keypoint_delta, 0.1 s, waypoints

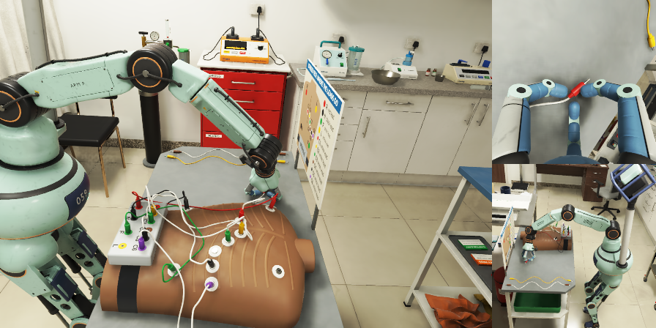R 102 624 895, 10 86 49, 94 -25 24, 23, tips 0 -19 132, 17 10 133, -17 10 132. Base. Camera 631, 3 50 86, 100 -6 0

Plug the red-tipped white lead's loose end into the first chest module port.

R500502501507500500493504496t500504500i496498500m503498500 B500500500
